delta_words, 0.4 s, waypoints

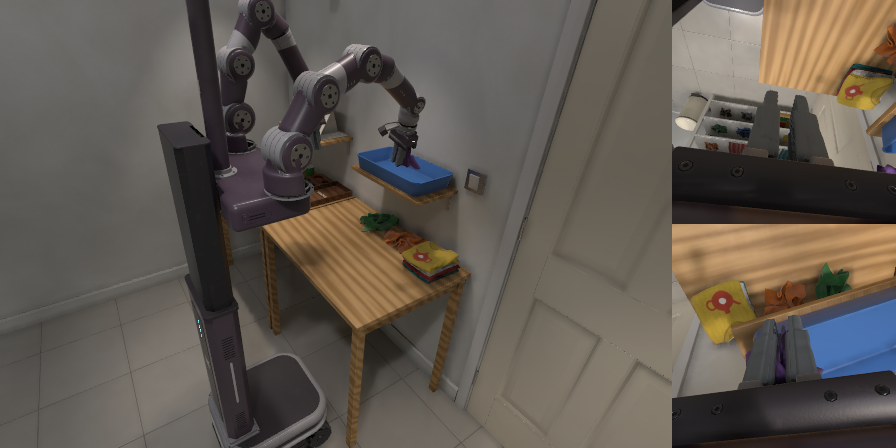R 231 473 1280, -8 96 26, -53 -26 81, 11. L -68 443 1322, 17 95 -26, 84 0 54, 14. Base. Camera 951, 1 50 86, 100 -2 0

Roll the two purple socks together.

R right 1 near 1 tipaway 0 close 5 L right 1 near 1 tipaway 0 B501505499
